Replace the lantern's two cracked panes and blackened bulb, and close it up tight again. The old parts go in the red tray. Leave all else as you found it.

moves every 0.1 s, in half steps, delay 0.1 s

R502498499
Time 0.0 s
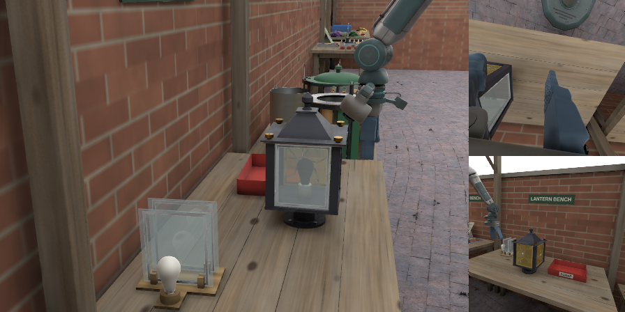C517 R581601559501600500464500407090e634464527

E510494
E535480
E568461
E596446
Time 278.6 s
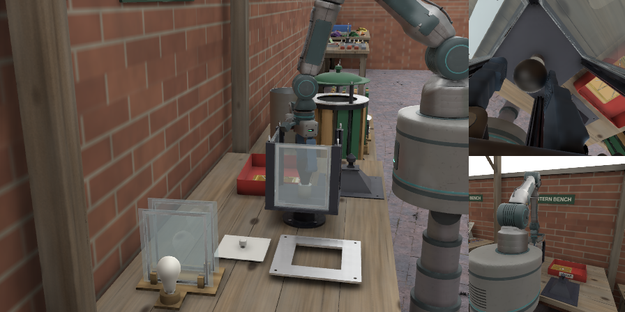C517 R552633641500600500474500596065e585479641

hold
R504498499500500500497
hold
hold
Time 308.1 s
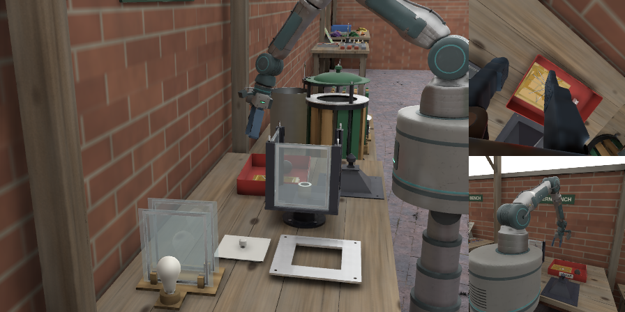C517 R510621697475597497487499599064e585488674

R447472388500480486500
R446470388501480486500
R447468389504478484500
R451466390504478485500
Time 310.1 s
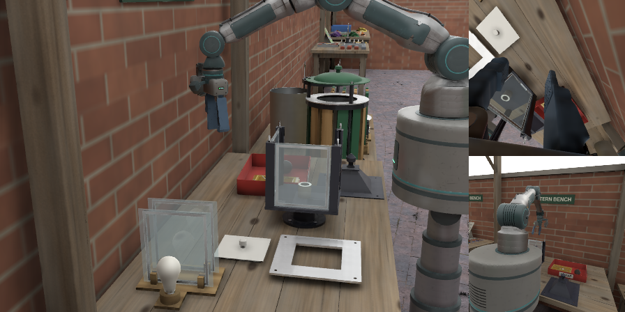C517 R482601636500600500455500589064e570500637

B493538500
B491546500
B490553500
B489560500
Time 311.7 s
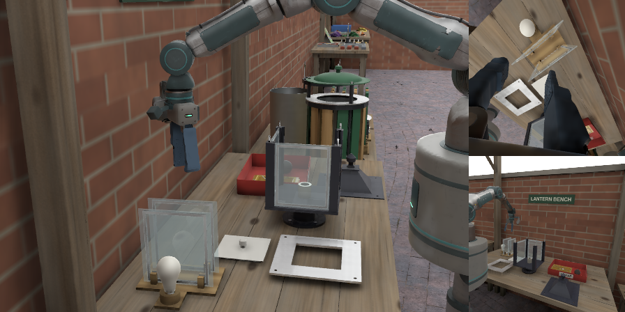C517 R465601541500600500455500589064e554499541

B495526500
B497516500
hold
hold
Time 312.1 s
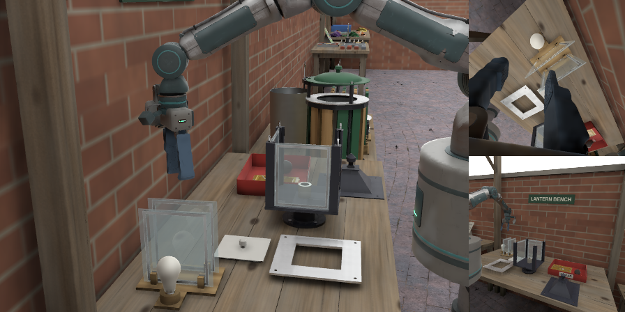C517 R464601531500600500455500589064e553499533

hold
hold
hold
hold
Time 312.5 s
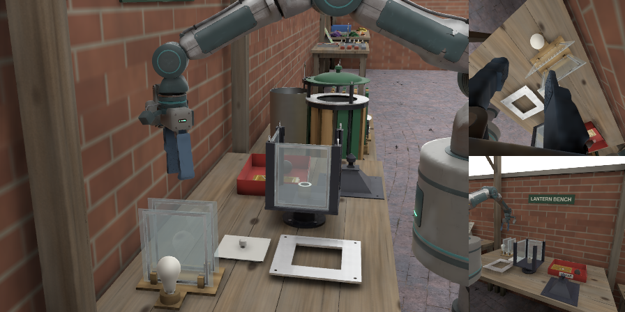C517 R464601531500600500455500589064e553500533

hold
R504496502500498500466
R510486503500484500500
R515478505500466500500
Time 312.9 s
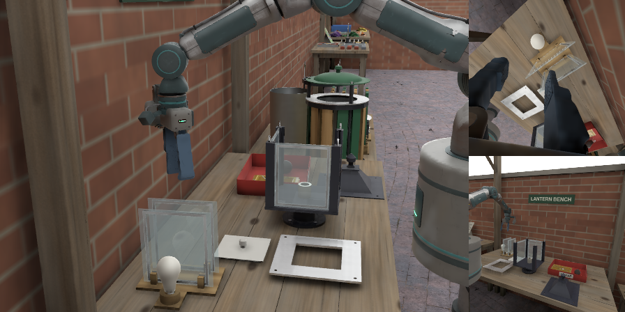C517 R464600531500600500452500588064e553499533

R522476510500438500500
R525484516500416500500
R526492522500400500500
R522498526501392502500
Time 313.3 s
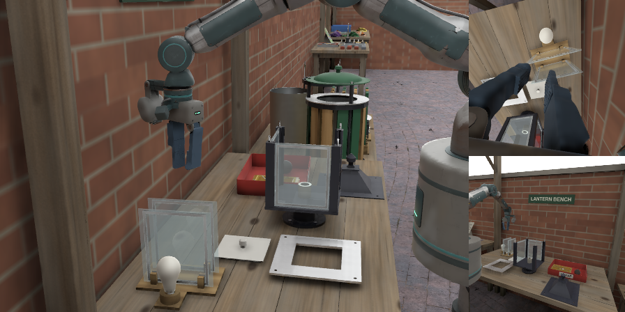C517 R468598533500600500419500558030e555495534

R516506528501390502500
R509512526500390500500
R502516526500390500500
R497518526502388500500
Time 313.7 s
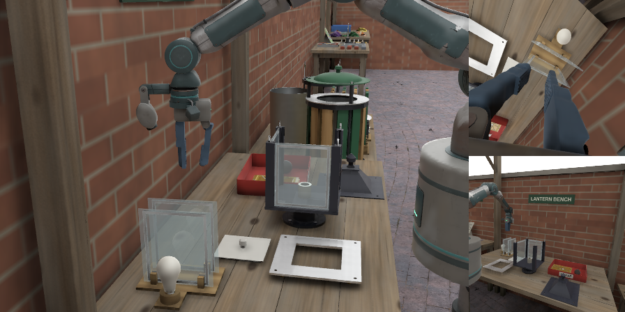C517 R470600539500600500403500476030e556494537

R494520523502388500500
R493520521500390500500
R491520519500394500500
R491520517501404501500
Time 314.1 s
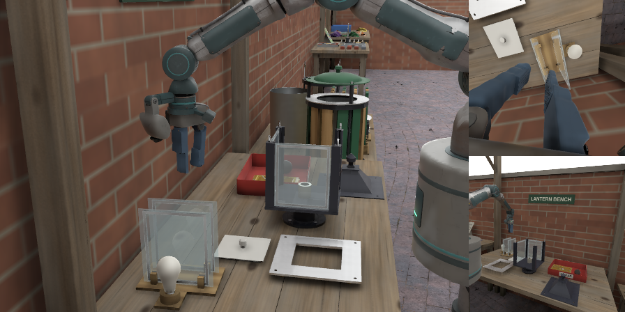C517 R468605543501600500447500415030e554498540

R493520511501426502500
R498518510500452500500
R500512506500476500500
hold
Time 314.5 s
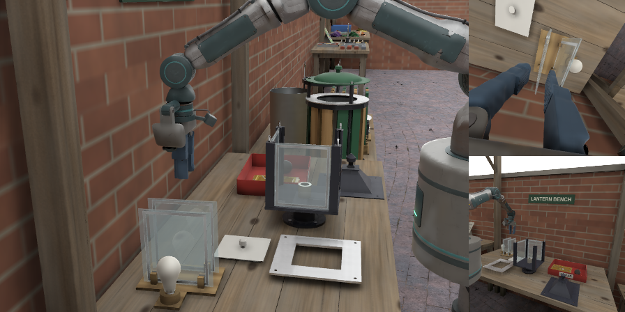C517 R466609545500600500483500401030e552501541

hold
hold
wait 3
R505498503
R505496505
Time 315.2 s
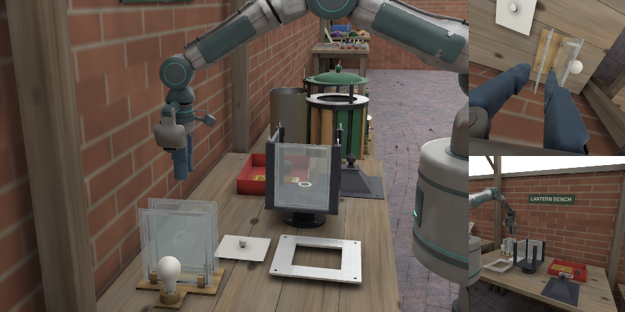C517 R466609545500600500483500401030e552501541

hold
hold
hold
R500516500
R500538498500498500500
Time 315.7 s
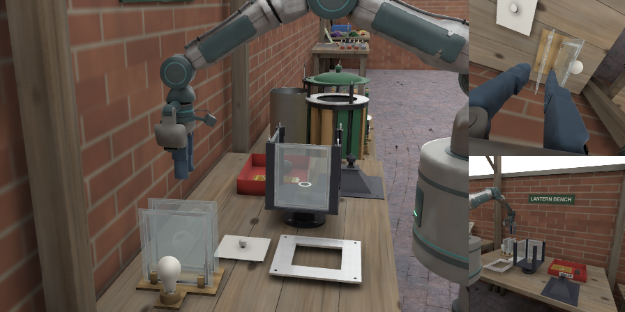C517 R466609546500600500483500401030e552502541

R497560496
R497566496
R500562498
R502552500
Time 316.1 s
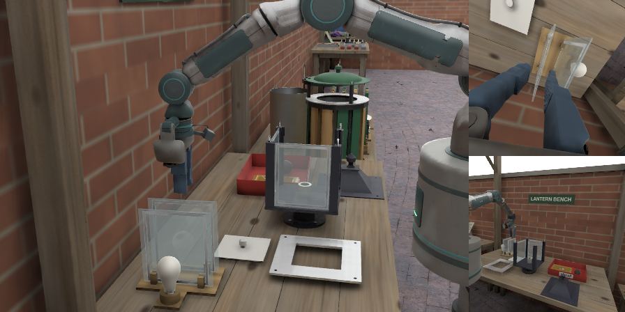C517 R465621545501600500484500401030e548510541

R502544502498498502500
R503542504
R503528508
R506516511
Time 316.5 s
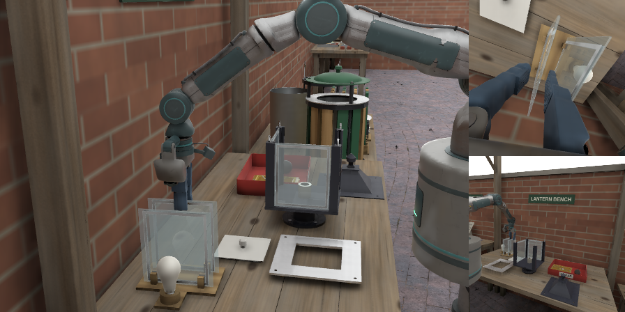C517 R465631545500600500485500401030e546516541

R505504517
R507502519
R505500519
R507498517
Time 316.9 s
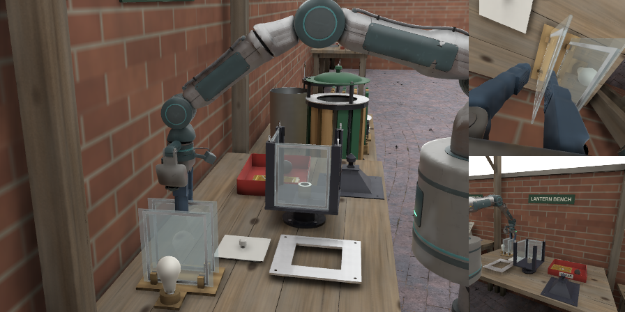C517 R466633548500600499485499401030e546516543

hold
R503496506
hold
R502498502502500500470
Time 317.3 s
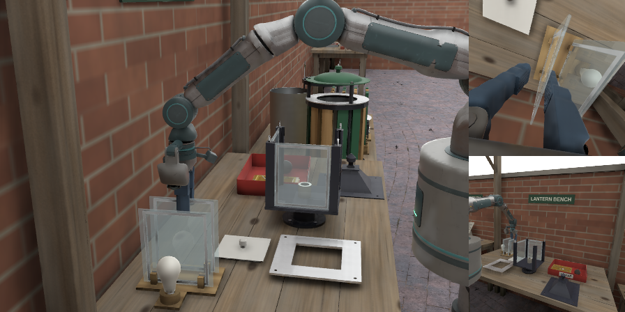C517 R466633550500600499485499401030e546516544

hold
hold
hold
hold
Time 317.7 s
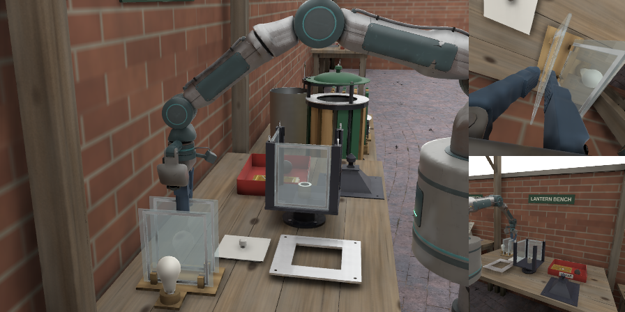C517 R466633550500600500485500401004e546516543

hold
hold
hold
R504476501
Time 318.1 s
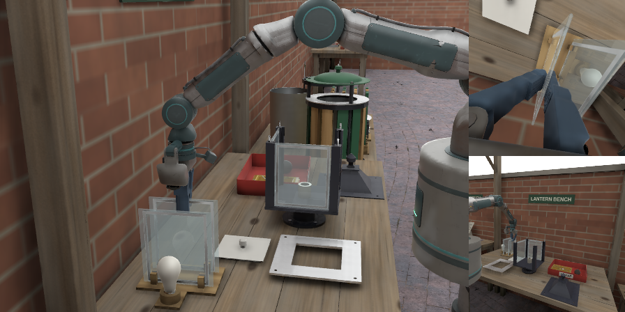C517 R466633550500600499485499401003e546516544

R504454501
R502434502
R504426501500500500500
R509410507
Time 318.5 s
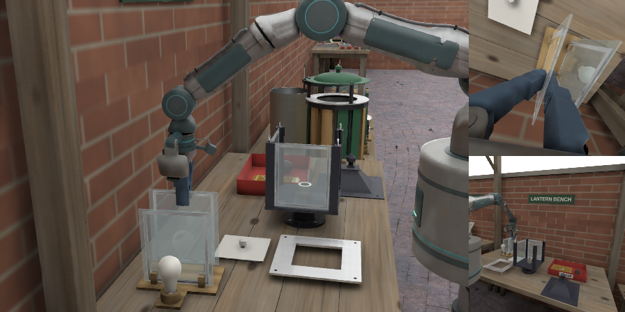C517 R466626550500600500485500401003e548511543

R521398515
R535388527
R549386539500502500500
R560388549500502502500
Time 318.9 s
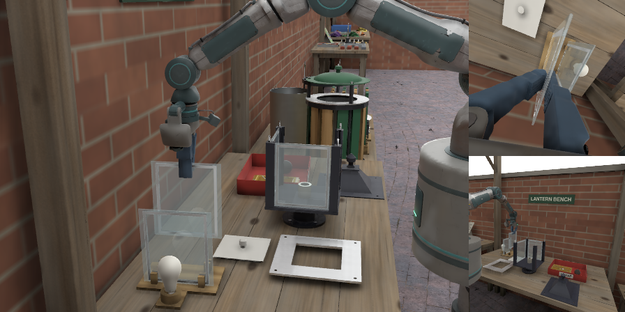C517 R470604554500600500485500401003e557493545

R566394558
R569402563
R572408569500502500500
R575412573
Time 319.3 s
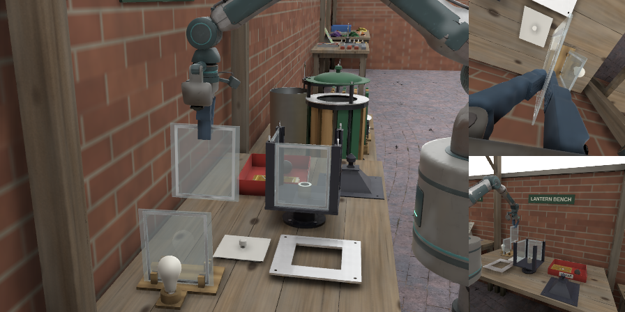C517 R483584565498600500484500401003e571476550

R576414576500502500500
R577420580502502500500
R576424582502502502500
R576426584
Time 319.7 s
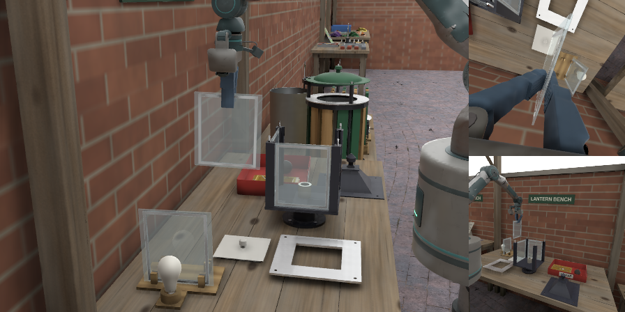C517 R498568581497600500482500402003e586465554

R577426585
R577432587500502500500
R576434590
R577440591502502502500
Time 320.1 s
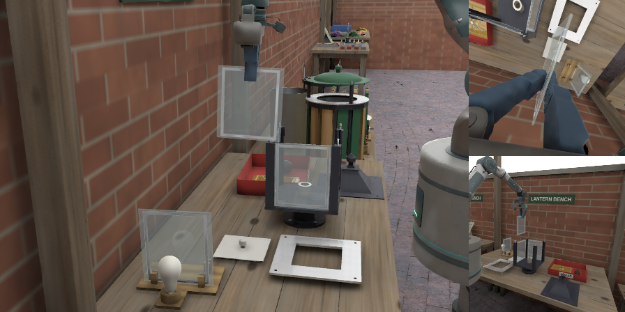C517 R513554598496600500481499402003e598459558

R577442593
R580448594
R580450596502502500500
R579458598
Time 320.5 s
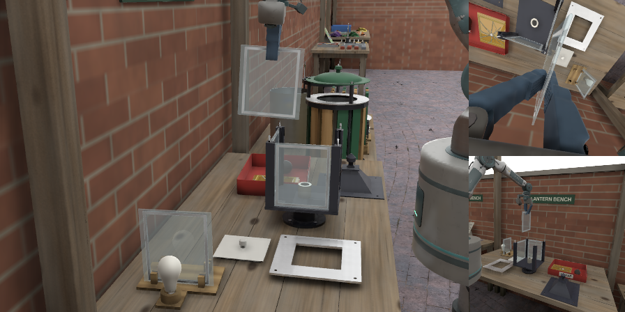C517 R526544615495600500481499402003e605456561

R581464598502502502500
R582476599
R584488599
R584510597502502500500
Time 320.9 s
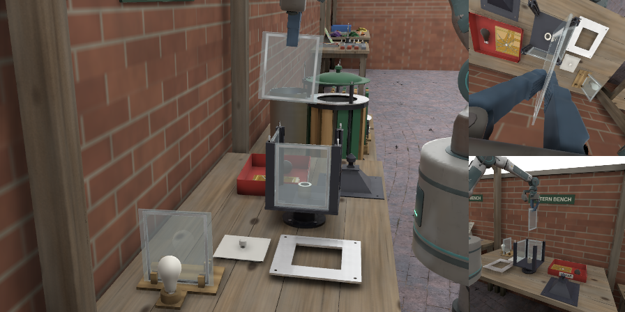C517 R544537638494600501480499402003e612456570

R581530591
R569556573
R552572552
R530574524
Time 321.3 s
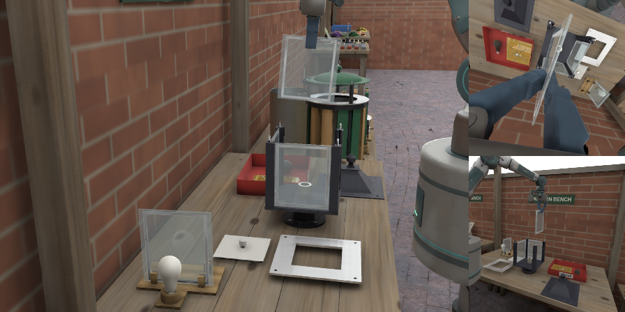C517 R559545656493600501479499402003e615460578

R511562506
R501548496
R499536496
R502520498
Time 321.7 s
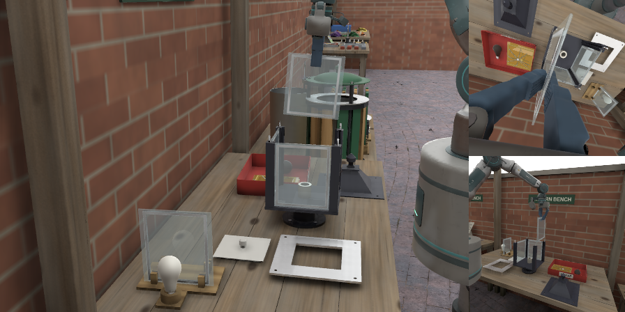C517 R561558658494600501479500402003e614461581

hold
hold
hold
hold
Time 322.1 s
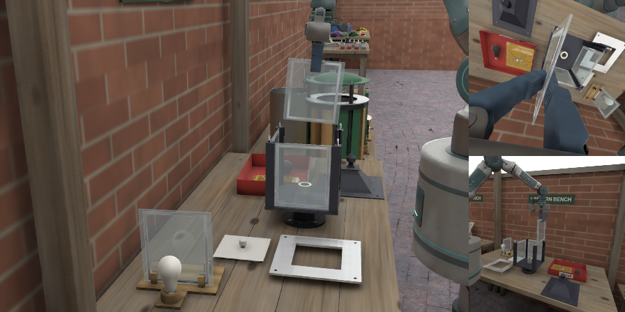C517 R561560658494600501479500402003e614462582

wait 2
R501496494
R498496492
hold
R501496496
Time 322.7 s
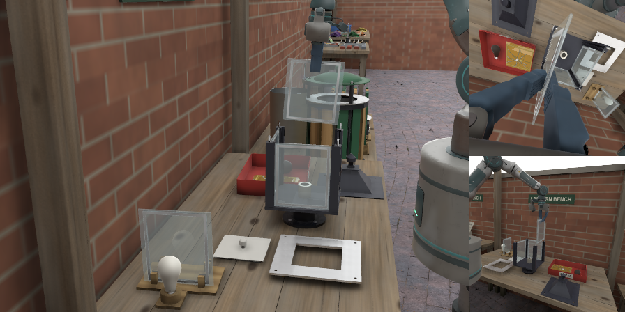C517 R561560657494600501479500402003e613462581

hold
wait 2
R501500496
R499504496500500502500
R499506494
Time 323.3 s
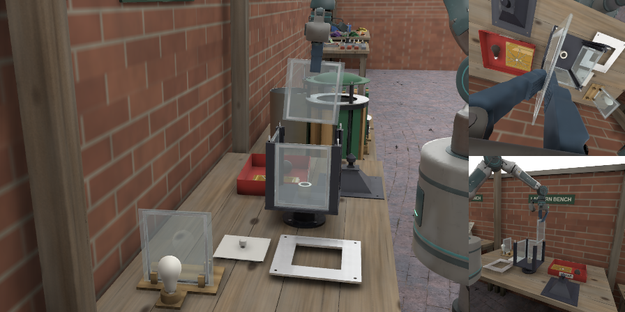C517 R561561657494600501479500402003e613462581

R499506496
R499506496500502500500
R499508496
R499508496
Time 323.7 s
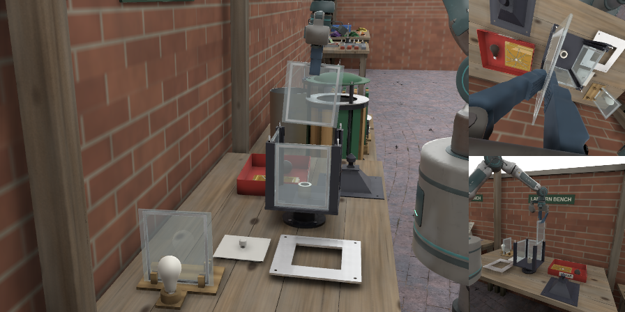C517 R560563657493600501478500402003e613462582

R501508496
R505504497
R507502496
R507502496
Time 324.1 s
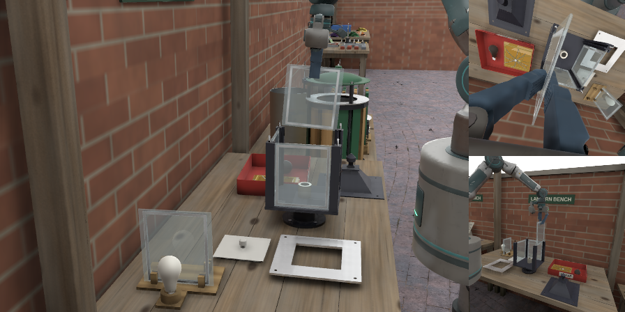C517 R561565657493600501478499402003e613462582

R507502496
R503502497502500498500
R500504498501500496500
R497506497501498494500
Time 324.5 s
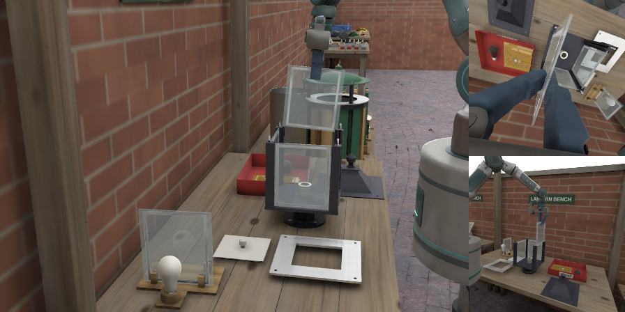C517 R561566657493600501478500402003e613463583

R497508497499498494500
R498506498499500494500
R500508498
R498506498501500494500
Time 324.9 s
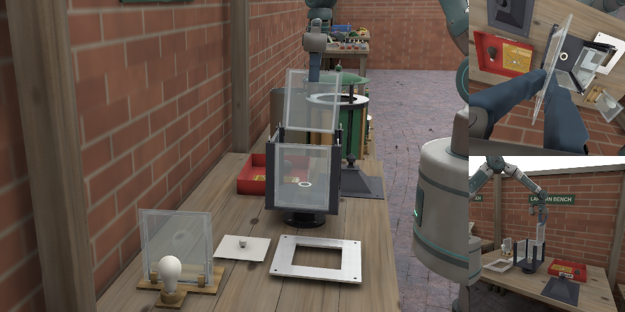C517 R560568657496600500478499402003e611464584

R498506498
R498506498499500494500
R498506498499500494500
hold
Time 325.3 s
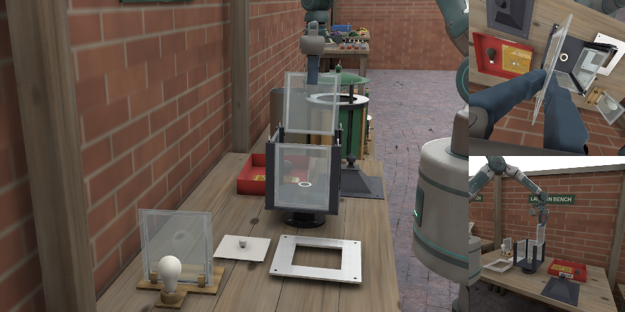C517 R559570657499600500478499402003e609465585

R501500496
hold
hold
hold
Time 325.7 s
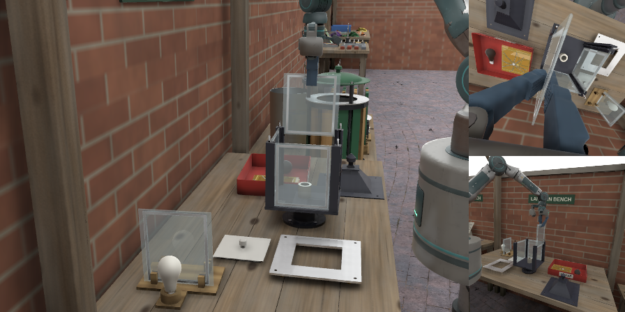C517 R559571657499600500478500402003e608466586

R501516498
R500540498
R500568498
R500586498
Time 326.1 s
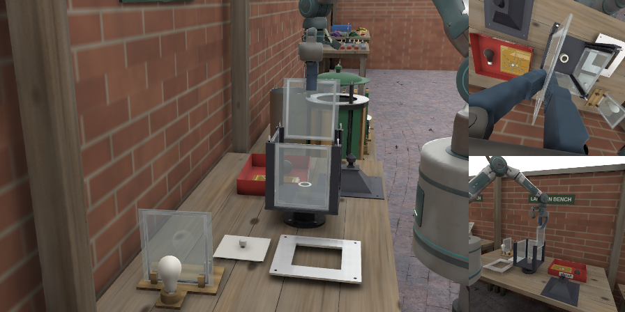C517 R558578657500600500478500402003e606469588

R500596498
R501596498
R501594498
R501592498
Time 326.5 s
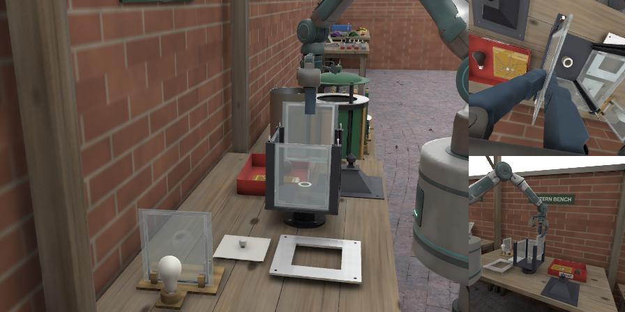C517 R558596657500600499478500402003e603474593

R501576498
R501558498
R501534498
R503522497
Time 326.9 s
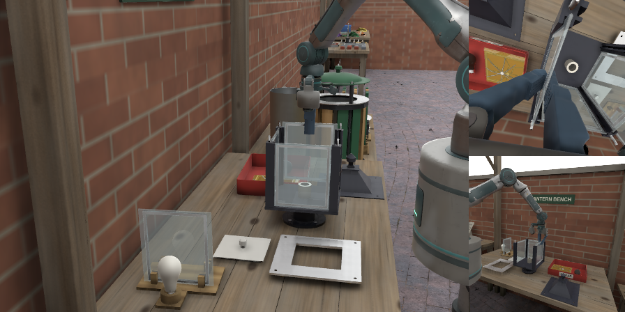C517 R558612657500600500478500402003e599483600

R501514498
R501514498
hold
R501500498
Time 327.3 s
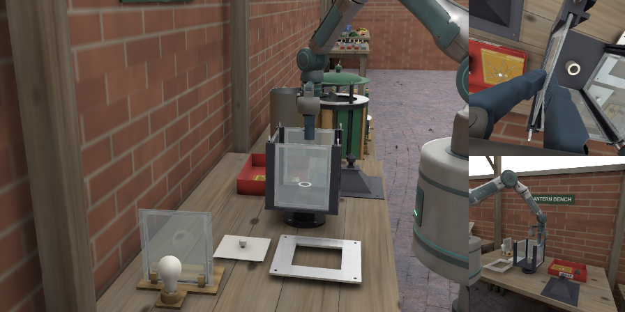C517 R558615657500600500478500402003e598484601

hold
hold
R501496498
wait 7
R501496498500500500512
hold
hold
hold
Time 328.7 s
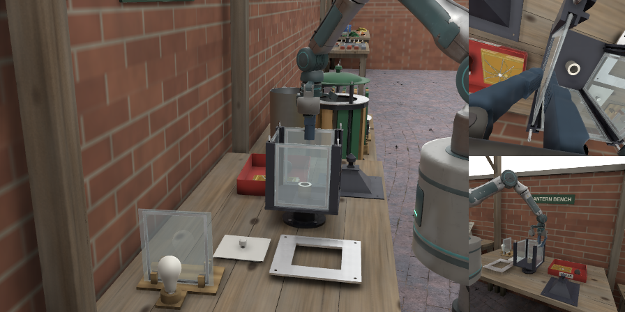C517 R558615657500600499478499402018e598484601

R501498496
R501500494
R498500490
R498500490
hold
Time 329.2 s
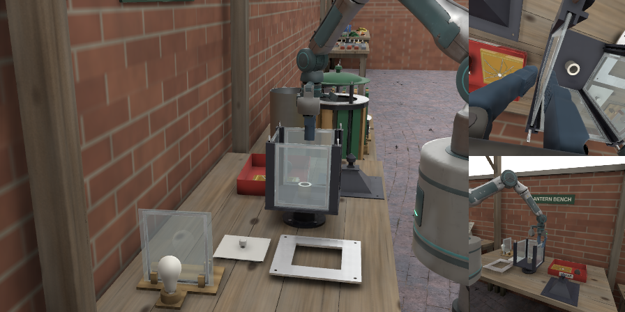C517 R558615656500600499478499402018e598484600

hold
R501494498
R501476498
R501454498500498502512
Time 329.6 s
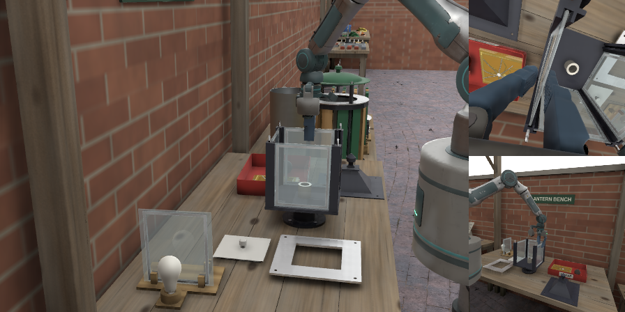C517 R558614656500600499478499402018e598483600

R501426498
R503408495
R499396494
R493398489
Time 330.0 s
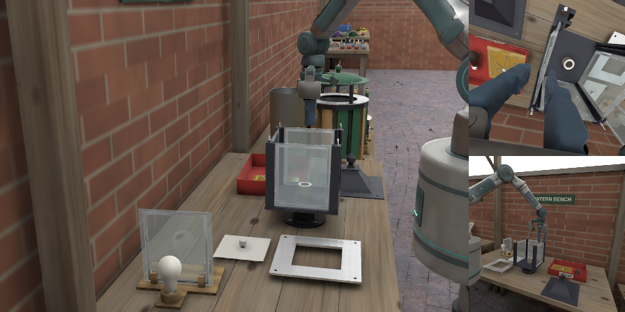C517 R558597656499600500479500402030e602475594

R478422476
R465454461
R445490437500498498500
R429510420
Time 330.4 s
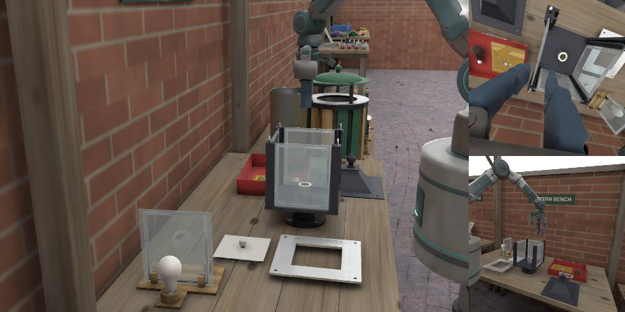C517 R553587651500600500479500402030e603471588

R420520407500498500500
R420522403
R421520400500498502500
R422516400500496502500
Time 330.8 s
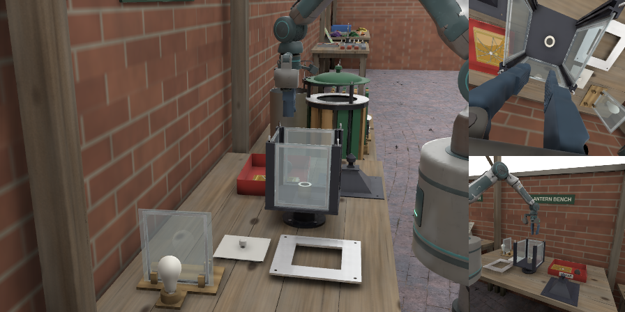C517 R535592630500600500480501402030e593471579

R421514398
R422512397
R423510397498498500500
R423506397
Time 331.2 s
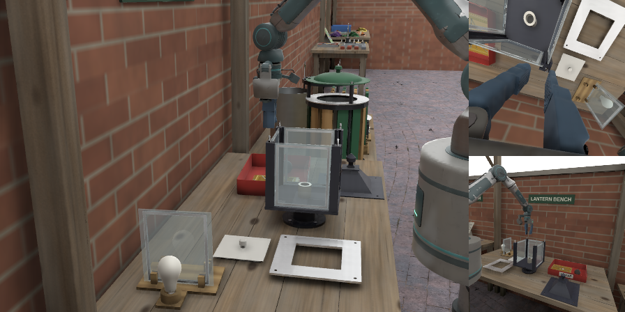C517 R519595610500600501482501402030e584472570

R423506396
R424504396498498502500
R426502396
R426500395
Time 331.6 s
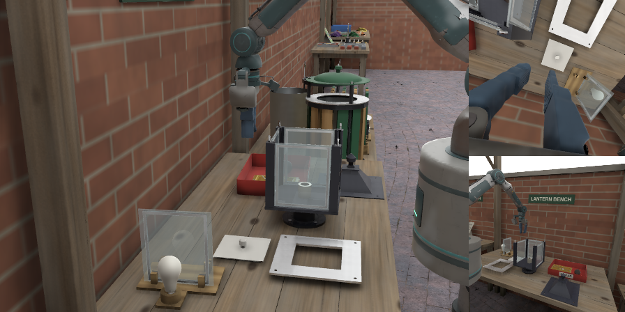C517 R505596592501600500483501401030e578474563

R427500395
R427502395498498502500
R427500395
R429502395
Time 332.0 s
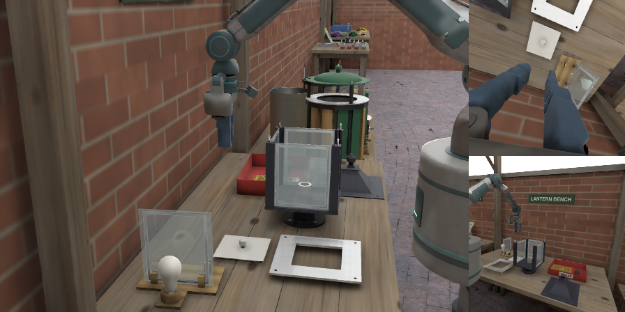C517 R488597568500600500484500401030e567481551

R429502394
R431506394
R431510394498498500500
R434516398
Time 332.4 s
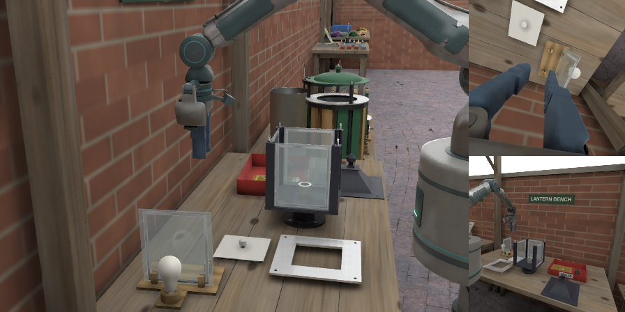C517 R474598546500600500484500401030e559490541

R440530408
R453540424
R472542452
R488536478
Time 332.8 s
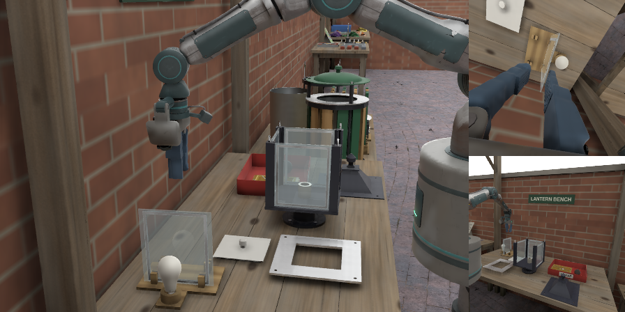C517 R463606530501600500485500401030e551503533

R499520496
R502506502
hold
hold
